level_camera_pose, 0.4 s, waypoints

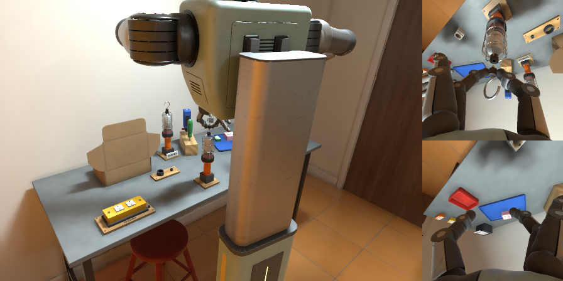R 257 543 1282, -3 91 42, -100 0 -6, 59, tips 0 -40 145, 23 100 132, 0 37 146, -23 102 129. L 15 470 1133, 3 92 40, -100 3 0, 10, tips 0 15 145, 23 -83 144, 0 -13 146, -23 -87 142. Camera 1518, 2 43 90, 100 -5 0
R564636571497591542400500494059t500500500i500500500m500500500r500500500 L504618533503592540400503500010t500500500i500500500m500500500r500500500

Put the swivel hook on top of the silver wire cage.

R564636571497591542400500494060i500504497 L503620534507592539400504508000t500494498i500495496m500510496r500498499
